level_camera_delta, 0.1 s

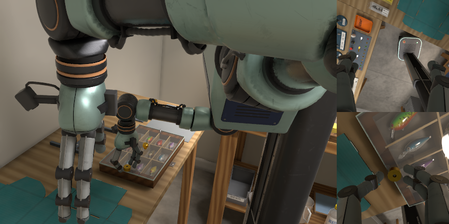R -102 710 930, 0 100 0, 72 -1 69, 35, tips 0 -25 145, 12 27 147, -12 27 147. L -95 303 374, 0 100 0, 4 0 100, 126, tips 0 75 145, 12 -74 147, -12 -74 147. Base. Camera 763, 3 46 89, 100 -7 0

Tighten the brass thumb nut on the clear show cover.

R501499500500443500498t500500500i500498500m500498500 L500500500500500500500 B500500500
